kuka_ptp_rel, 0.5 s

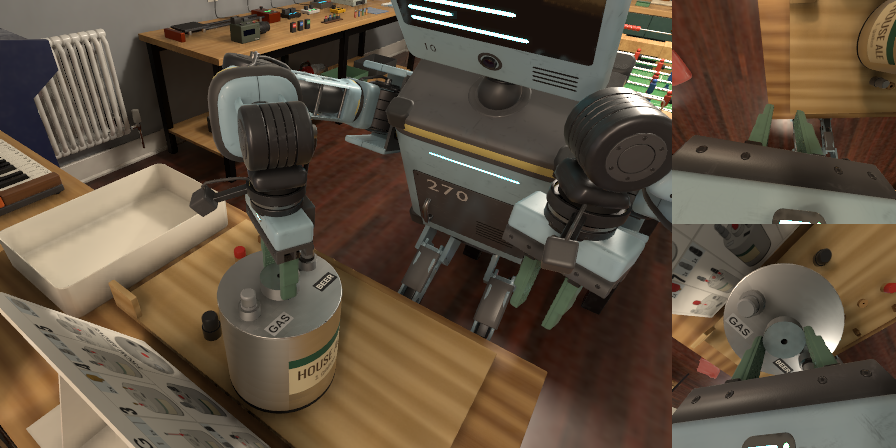R joints 140 22 -92 77 -74 99 -97, 574 -120 1019, 0 -1 -100, -46 -89 1, 54. L joints 151 39 -92 100 -64 102 -132, 476 184 1076, 0 0 -100, -27 -96 -1, 30. Torso joints 340. Base. Camera 889 169 1432, -67 -43 -61, -57 82 5

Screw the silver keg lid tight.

R: PTP_REL {A1 3.28, A2 -0.03, A3 -5.50, A4 0.24, A5 3.82, A6 -3.73, A7 62.81}
R: GRIP(44.7)
L: PTP_REL {A1 -0.08, A2 -0.03, A3 -0.04, A4 -0.07, A5 -0.05, A6 -0.03, A7 -0.06}
